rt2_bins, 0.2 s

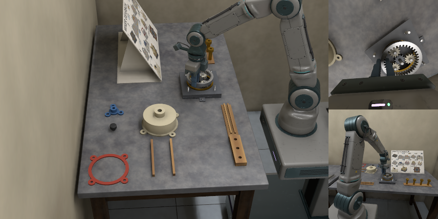R 456 -152 57, 0 0 -100, -49 -87 1, 13. Base. Camera 657 1277 1161, -4 -75 -66, -100 5 0

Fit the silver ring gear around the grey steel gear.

0 127 128 125 128 128 128 255 128 128 128
